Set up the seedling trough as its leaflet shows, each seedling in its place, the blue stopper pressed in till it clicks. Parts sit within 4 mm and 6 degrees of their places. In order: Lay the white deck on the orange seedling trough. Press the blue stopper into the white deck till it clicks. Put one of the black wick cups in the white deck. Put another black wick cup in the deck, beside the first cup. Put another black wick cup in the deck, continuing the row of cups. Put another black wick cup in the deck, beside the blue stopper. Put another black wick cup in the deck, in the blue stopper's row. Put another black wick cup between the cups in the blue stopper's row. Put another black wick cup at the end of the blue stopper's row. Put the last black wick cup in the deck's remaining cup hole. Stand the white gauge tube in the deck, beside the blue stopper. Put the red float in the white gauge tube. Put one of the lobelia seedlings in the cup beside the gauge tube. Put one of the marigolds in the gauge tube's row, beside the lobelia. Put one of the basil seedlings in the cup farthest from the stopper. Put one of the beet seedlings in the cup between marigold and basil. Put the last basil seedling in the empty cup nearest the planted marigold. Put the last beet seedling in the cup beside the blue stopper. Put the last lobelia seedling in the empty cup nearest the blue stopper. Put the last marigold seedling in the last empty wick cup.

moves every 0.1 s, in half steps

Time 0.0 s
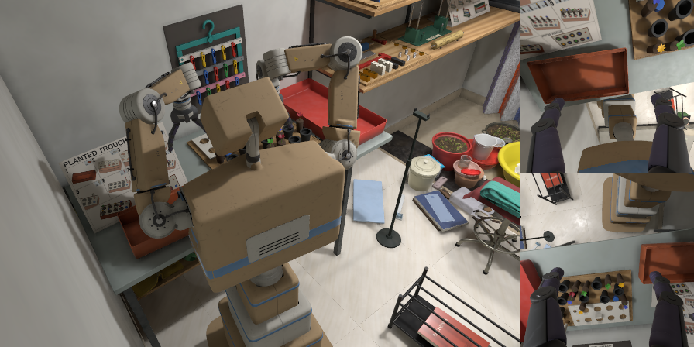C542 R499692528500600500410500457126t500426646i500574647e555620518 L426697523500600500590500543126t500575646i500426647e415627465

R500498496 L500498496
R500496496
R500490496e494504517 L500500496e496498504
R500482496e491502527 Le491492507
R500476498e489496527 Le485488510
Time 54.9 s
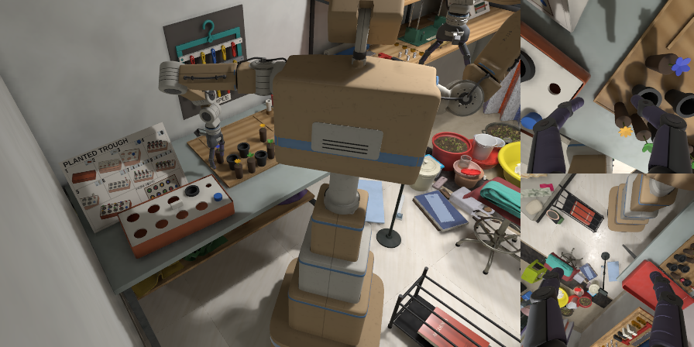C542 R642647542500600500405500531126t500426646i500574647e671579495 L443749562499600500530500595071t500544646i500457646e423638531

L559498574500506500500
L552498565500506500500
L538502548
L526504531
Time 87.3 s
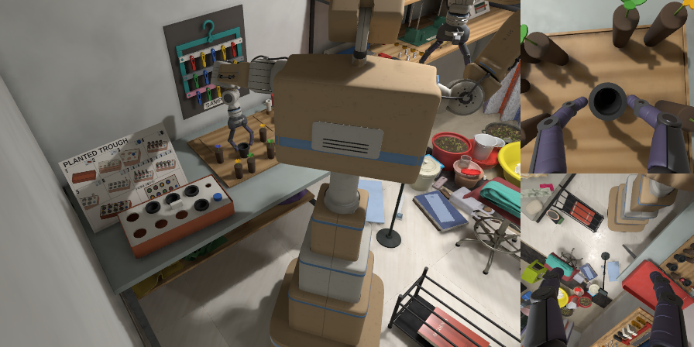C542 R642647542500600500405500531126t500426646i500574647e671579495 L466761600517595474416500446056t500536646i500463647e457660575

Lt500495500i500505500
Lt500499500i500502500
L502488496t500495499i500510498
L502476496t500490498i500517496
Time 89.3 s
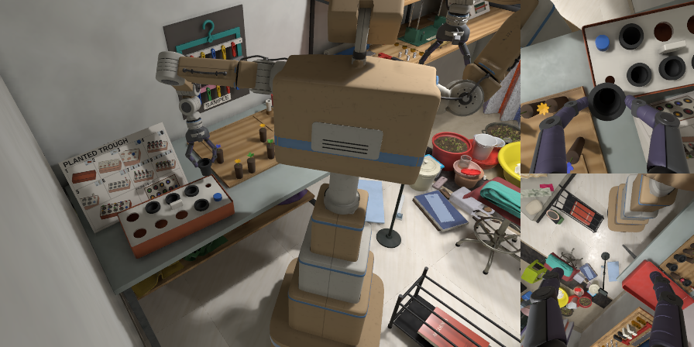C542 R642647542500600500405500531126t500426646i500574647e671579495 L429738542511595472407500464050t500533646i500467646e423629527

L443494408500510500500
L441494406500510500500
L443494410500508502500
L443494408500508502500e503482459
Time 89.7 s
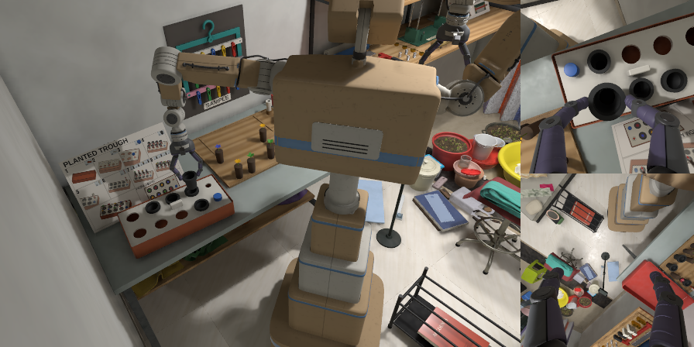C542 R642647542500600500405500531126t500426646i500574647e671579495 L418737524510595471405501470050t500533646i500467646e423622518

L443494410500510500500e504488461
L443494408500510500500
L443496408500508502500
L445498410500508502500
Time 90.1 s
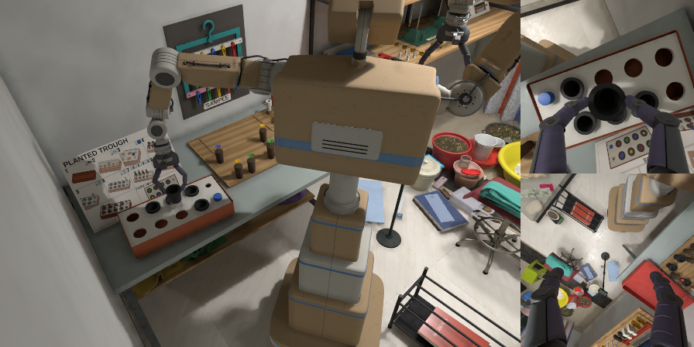C542 R642647542500600500405500531126t500426646i500574647e671579495 L405737505508595470403501477050t500533646i500467646e424621511

L448504413500508502500
L453510425500508502500
L466516448500506502500e499536470
L478522466500504502500e502550449
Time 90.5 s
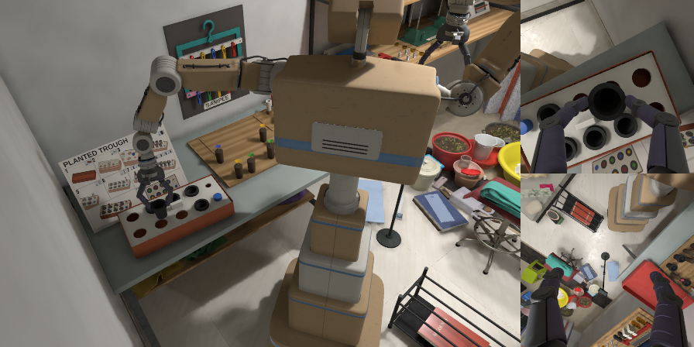C542 R642647542500600500405500531126t500426646i500574647e671579495 L394740487506595470402500482050t500533646i500467646e423626507

L494520485e503544459
L503512494498500500500e502522484
hold
hold
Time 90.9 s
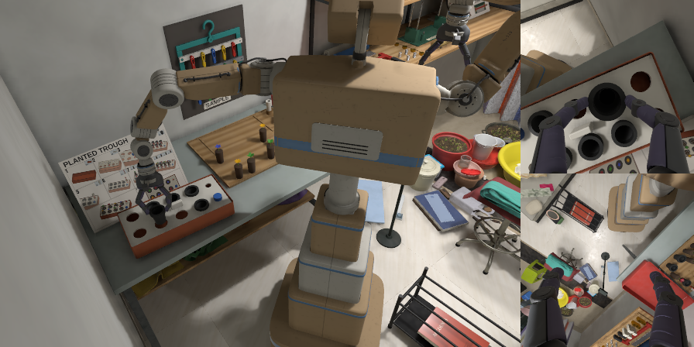C542 R642647541500600500405500531126t500426646i500574647e671579495 L393743485506595470401500483050t500533646i500467646e424632501

hold
hold
Re498498500 L498512498e503526488
L498528498e506552479
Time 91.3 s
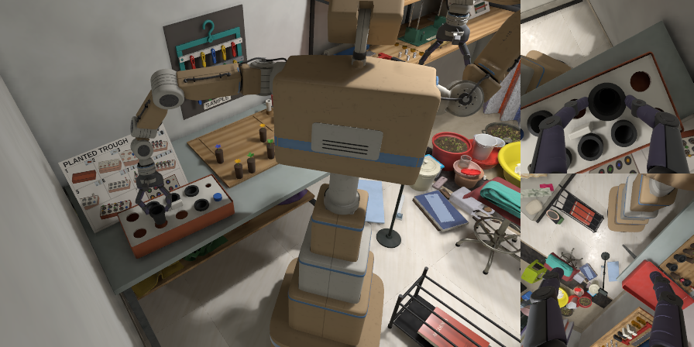C542 R642647542500600500405500531126t500426646i500574647e670579495 L393744485505595470401500483050t500533646i500467646e424634500

L498540498e512568479
L500546498e514576484
L504544498e513570494
L504538500e512560501
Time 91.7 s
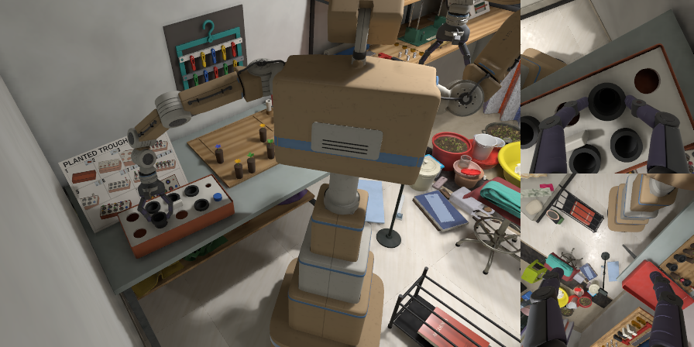C542 R642647541500600500405500531126t500426646i500574647e671579495 L392754485506595470401501483050t500533646i500467646e426649497

L504524500e508540503
L502512500t500489498i500516497e508524501
L502506500t500496499i500505499
Lt500501500i500499500
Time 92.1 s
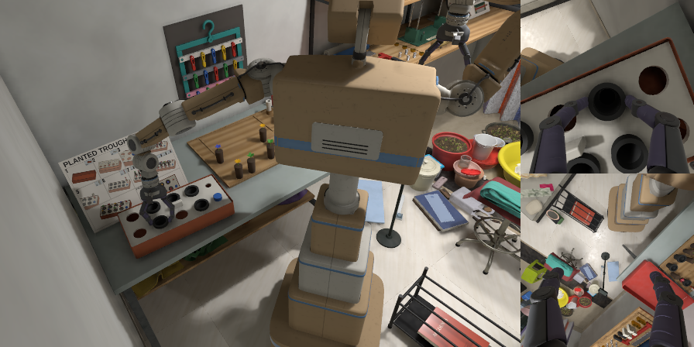C542 R642647541500600500405500531126t500426646i500574647e671579495 L392758485506595470401500483051t500534646i500466646e428655497

Lt500503500i500497500
Lt500505500i500495500
Lt500508500i500492500
Lt500508500i500491500
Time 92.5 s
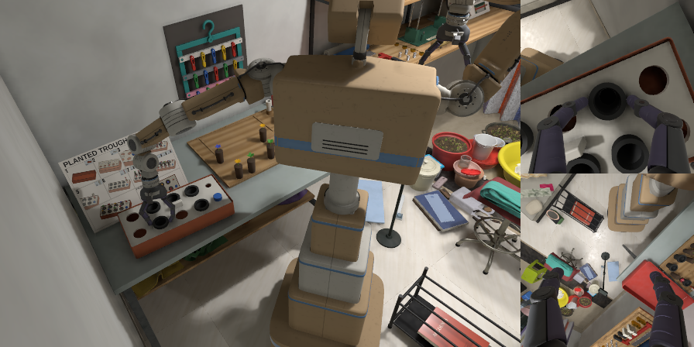C542 R642647541500600500405500531126t500426646i500574647e670579495 L393758486506595470401500483060t500539646i500463646e428655497

Lt500504500i500492500
L502494498t500501500i500494500
L502484498t500499500
L508472503500502500500i500501500e502482480
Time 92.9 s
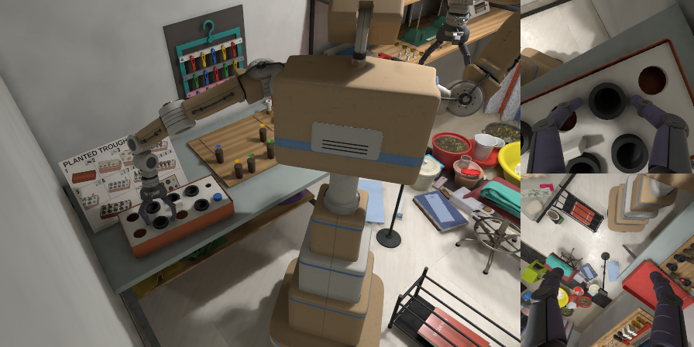C542 R642647541500600500405500531126t500426646i500574647e670579495 L393757485505595470401500483072t500543646i500455646e428654497

L522458518502508500500t500499500i500503500e504468463
L540454534502514500500t500501500i500502500
L562470553500522500500
L578486568500528500500
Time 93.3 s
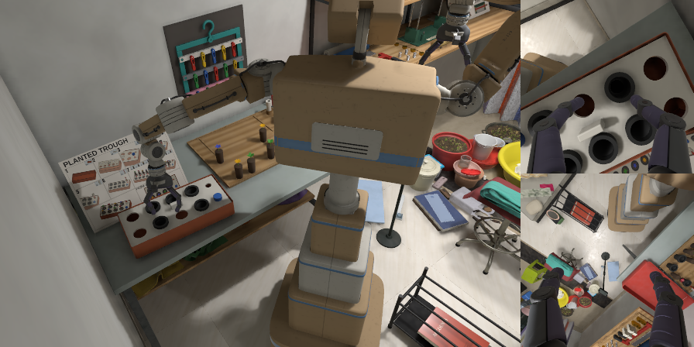C542 R642647541500600500405500531126t500426646i500574647e671579495 L400749493502595469400500493070t500543646i500457646e429647489

L583492573500528500500e495484507
L583494573500528498500e485480528
L585494573500530498500e479482547
L585494571500528498500
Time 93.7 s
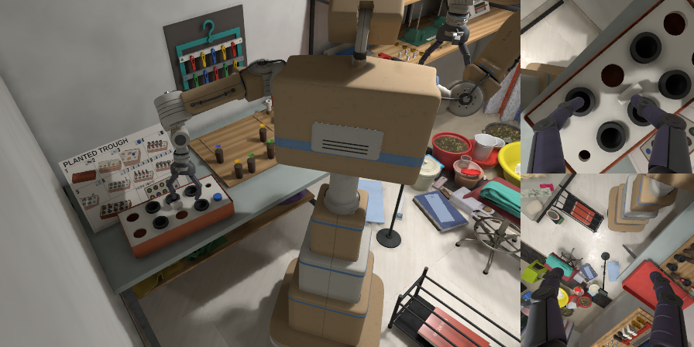C542 R642647542500600500405500531126t500426646i500574647e670579495 L417748508494595470401499515070t500544646i500457646e427644493

L583494571502528498500e480498569
L583494571502528498500e480498591
L580492569500528498500e483490621
L580492569500528498500e492482646
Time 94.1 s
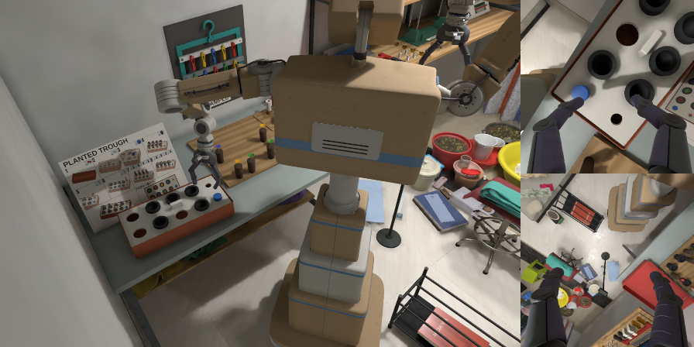C542 R642647541500600500405500531126t500426646i500574647e670579495 L434747524488595472406499535070t500544646i500457646e422643513

L583494571500530498500e511484666
L582494569500528498500
L582492569500528498500e548506643
L582492569500530498500e556518622
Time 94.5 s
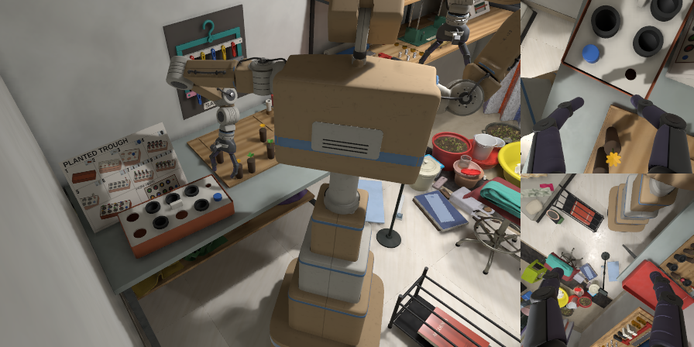C542 R642647542500600500405500531126t500426646i500574647e671579495 L451747540483595475416499555070t500544646i500457646e428641547

L582494569500530498500e565528607
L582496567500528498500
L583494571500528500500
L582492569500528500500e591506588
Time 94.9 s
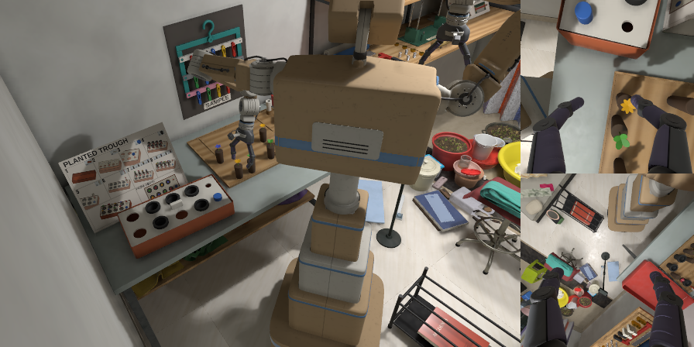C542 R642647542500600500405500531126t500426646i500574647e670579495 L468746555478595479430500571070t500544646i500457646e443646568

L583492571500530500500e596498580
L581492571500530500500
L580494569500528500500
L582494569502530500500e600490549
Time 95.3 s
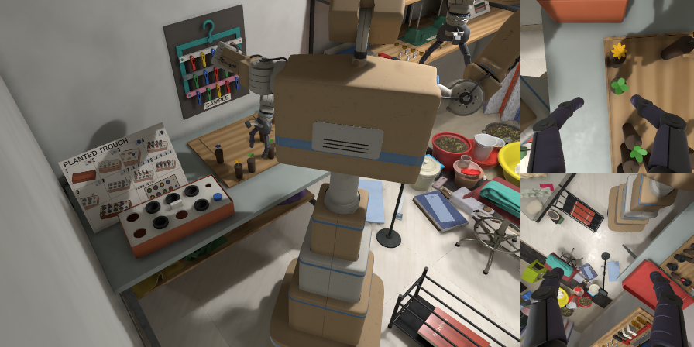C542 R642647542500600500405500531126t500426646i500574647e671579495 L483745569475595483445500583070t500544646i500457646e463646583

L580492569502530500500e599482541
L578492570500530500500e598484531
L580492569500528500500
L580494569502528500500
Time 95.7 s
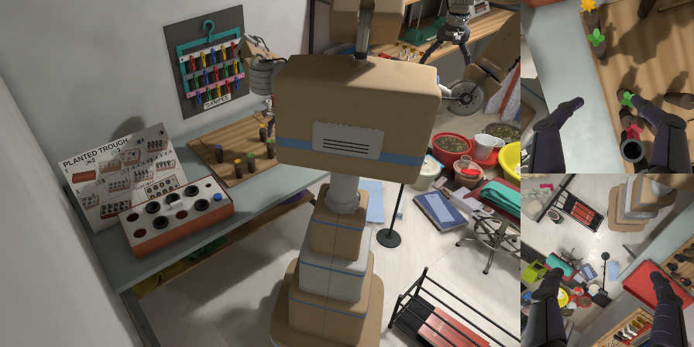C542 R642647542500600500405500531126t500426646i500574647e671579494 L500744585471595488464501593070t500544646i500457646e483643590

L580494569502530498500
L576494566502528498500
L571496562502526500500
L560498554502524500500
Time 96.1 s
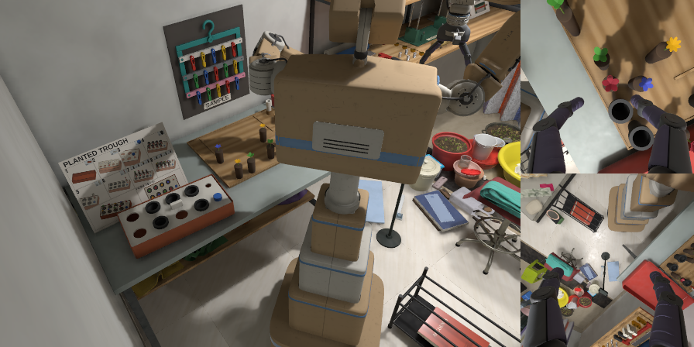C542 R643647542500600500405500531126t500426646i500574647e671579494 L517743600470595494484501599070t500544646i500457646e502643591

L545500541502518500500
L527504525502512500500
L511508511
L500506502
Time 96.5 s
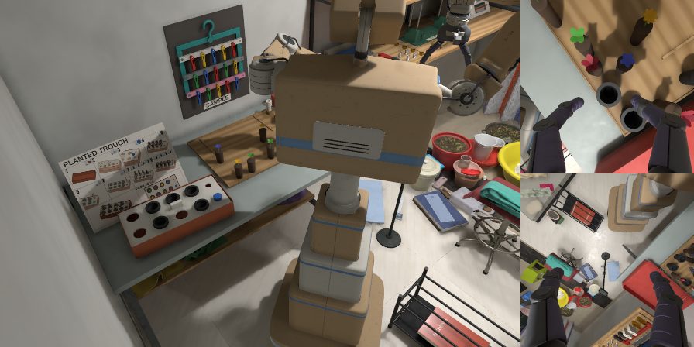C542 R643647542500600500405500531126t500426646i500574647e671579494 L526745608469595498496501600070t500544646i500457646e511645589

L498502498
hold
hold
L498498498
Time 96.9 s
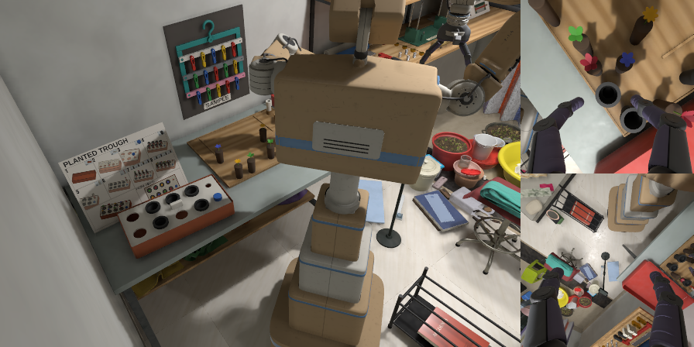C542 R643647542500600500405500531126t500426646i500574647e671579494 L526745608469595498496500600070t500544646i500457646e511645589

hold
L498506498
L498524498502500500500
L496538496
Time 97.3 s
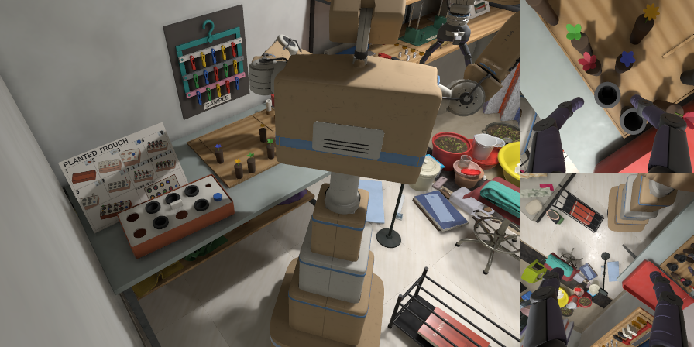C542 R643647542500600500405500531126t500426646i500574647e671579494 L526748608469595499496500600070t500544646i500457646e512647588

L498536498
L498532498
L498538498
L498540496t500495500i500505500
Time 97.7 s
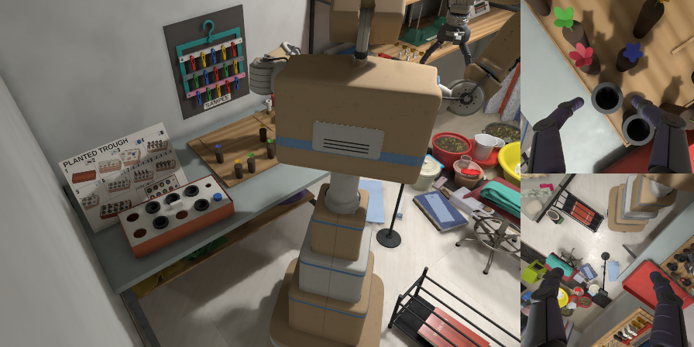C542 R643647542500600500405500531126t500426646i500574647e671579494 L526756608469595499496500600070t500544646i500457646e515653586

L498532496
L498518498t500495500i500505500
L498508498t500495500i500505500
Lt500495500i500505500
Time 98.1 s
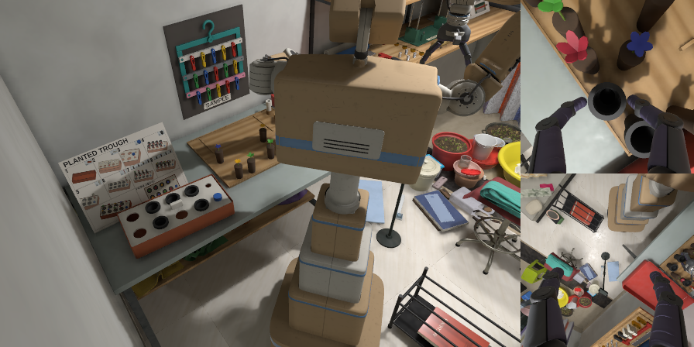C542 R643647542500600500405500531126t500426646i500574647e671579494 L526761608469595499496500600059t500538646i500462646e517658584

Lt500495500i500505500
Lt500495500i500505500
Lt500498500i500503500
Lt500493499i500511499
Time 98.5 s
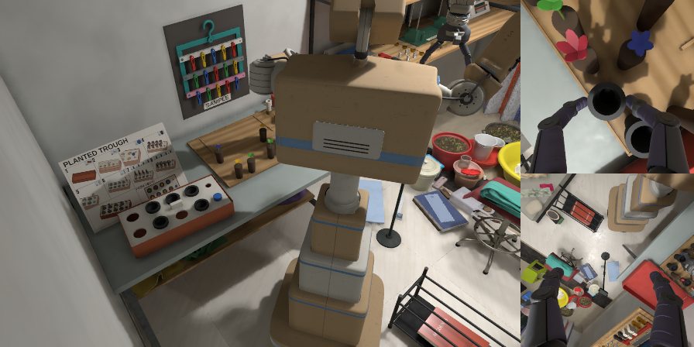C542 R643647542500600500405500531126t500426646i500574647e671579494 L526762608469595499496500600053t500535646i500464646e517658584

L496496496t500488497i500519496
L494496497t500486497i500521496
Lt500485497i500521495
L498498498
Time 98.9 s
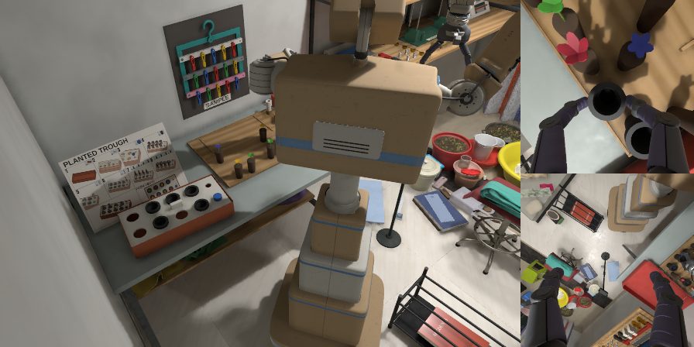C542 R643647542500600500405500531126t500426646i500574647e671579494 L525761608469595499496499600051t500534646i500466646e516658585

hold
Li500521495
L498490496
L498478496
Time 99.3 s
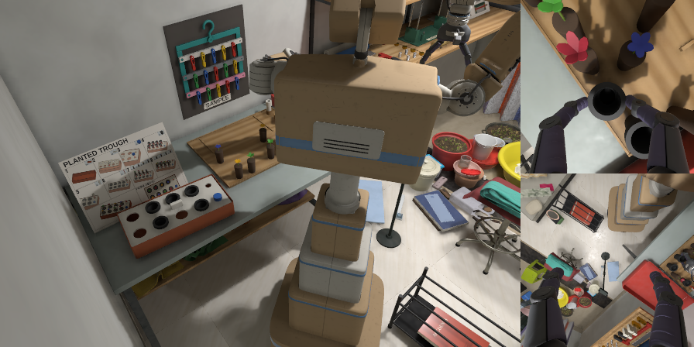C542 R643647542500600500405500531126t500426646i500574647e671579494 L526761608469595499496500600051t500533646i500466646e516657585

L498456498
L498432498
L494408497
L489398493498498500500
